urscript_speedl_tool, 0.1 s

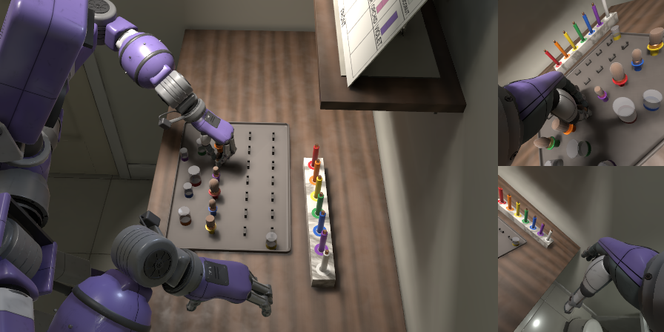R -44 793 376, 0 100 0, 99 0 13, 96, tips 15 -12 123, 21 106 124, 4 106 125, -13 107 122. L -91 1016 885, 0 100 0, -96 0 26, 7, tips 15 -35 125, 24 -56 125, 6 -57 126, -10 -41 62. Base. Camera 1055, -1 77 64, 100 1 0

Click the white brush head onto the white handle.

speedl(in_tool([0.000, 0.000, 0.000, 0.00, 0.00, 0.00]), a=5) # right
rq_move(0) # right
set_thumb([0.000, 0.000, 0.000]) # right
set_index([0.000, 0.000, 0.000]) # right
set_middle([0.000, 0.000, 0.000]) # right
set_ring([0.000, 0.000, 0.000]) # right
speedl(in_tool([0.033, -0.077, -0.066, 0.00, 0.00, 0.00]), a=5) # left
rq_move(255) # left
set_thumb([0.000, -0.011, -0.005]) # left
set_index([0.000, 0.000, 0.000]) # left
set_middle([-0.007, 0.024, -0.011]) # left
set_ring([0.000, -0.005, -0.012]) # left
set_base([0.000, 0.000, 0.00])
